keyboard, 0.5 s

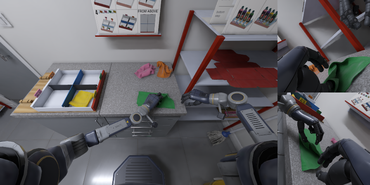R 291 545 343, -31 93 20, -79 -37 49, 12, tips 15 33 124, 24 60 126, 6 60 126, -10 40 66, -22 39 59. L 139 594 395, 48 67 56, -43 74 -51, 30, tips 14 -25 124, 24 -69 125, 6 -70 126, -10 -40 67, -21 -39 59. Base. Head 0 52. Camera 635, 0 79 61, 100 0 0

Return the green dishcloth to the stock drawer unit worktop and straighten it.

L> a6 r6 w13 e4
